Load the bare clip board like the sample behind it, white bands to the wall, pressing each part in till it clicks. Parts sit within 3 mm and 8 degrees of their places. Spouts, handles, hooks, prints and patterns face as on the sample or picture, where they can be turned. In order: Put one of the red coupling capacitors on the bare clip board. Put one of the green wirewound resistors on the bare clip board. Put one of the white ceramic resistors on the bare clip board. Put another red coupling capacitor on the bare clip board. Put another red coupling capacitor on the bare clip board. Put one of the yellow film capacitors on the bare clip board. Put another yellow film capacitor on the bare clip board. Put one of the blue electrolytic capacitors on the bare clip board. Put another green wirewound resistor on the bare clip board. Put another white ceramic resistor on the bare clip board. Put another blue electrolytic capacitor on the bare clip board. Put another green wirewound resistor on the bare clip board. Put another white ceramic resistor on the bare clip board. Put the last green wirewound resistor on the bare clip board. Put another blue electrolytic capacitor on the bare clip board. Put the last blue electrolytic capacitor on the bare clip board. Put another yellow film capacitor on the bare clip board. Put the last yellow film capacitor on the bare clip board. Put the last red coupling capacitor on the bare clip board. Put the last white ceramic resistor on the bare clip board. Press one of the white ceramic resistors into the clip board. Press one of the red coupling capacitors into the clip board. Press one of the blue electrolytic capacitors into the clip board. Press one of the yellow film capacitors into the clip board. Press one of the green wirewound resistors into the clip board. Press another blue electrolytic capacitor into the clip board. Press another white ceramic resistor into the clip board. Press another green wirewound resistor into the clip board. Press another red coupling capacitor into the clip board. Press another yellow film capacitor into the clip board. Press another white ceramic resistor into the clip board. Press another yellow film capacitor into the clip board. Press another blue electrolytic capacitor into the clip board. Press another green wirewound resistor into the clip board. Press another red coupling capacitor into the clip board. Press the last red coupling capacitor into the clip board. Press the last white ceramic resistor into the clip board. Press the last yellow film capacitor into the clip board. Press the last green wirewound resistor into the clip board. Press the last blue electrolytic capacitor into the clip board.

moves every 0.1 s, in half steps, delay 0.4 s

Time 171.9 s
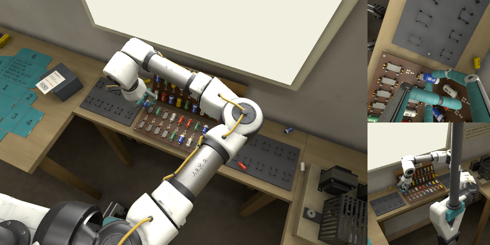C562 R458707381505597522545478586041t500553654i511506699m488507700e531636324

hold
R497504497500504500500
R495510498500506500500
R496516500
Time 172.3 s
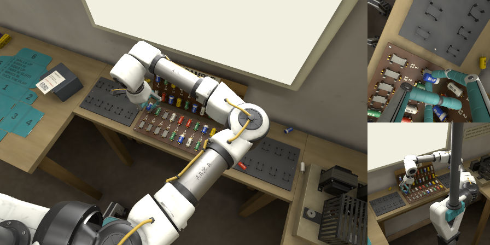C562 R460708380504598521541479589041t500553654i511506699m488507700e534637321

R497518499502504499500
R497514499
R497510499
hold
R497502499
